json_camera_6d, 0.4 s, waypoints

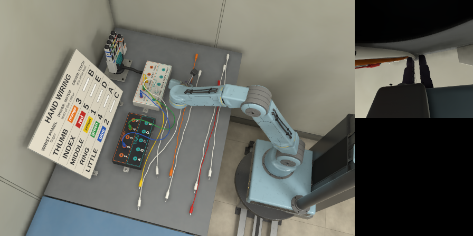R 54 -162 1501, 23 -38 90, -94 -31 12, 10. Base. Camera 1296, 1 -43 -90
{"arm": {"position": [0.054, -0.162, 1.501], "rotation": [-0.231, 0.875, 0.426, -0.945, -0.307, 0.117], "gripper": 0.010}, "base": [0.000, 0.000, 0.000]}

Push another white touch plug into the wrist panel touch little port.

{"arm": {"position": [0.043, -0.177, 1.450], "rotation": [-0.480, 0.822, 0.306, -0.854, -0.518, 0.053], "gripper": 0.000}, "base": [0.000, 0.000, 0.000]}
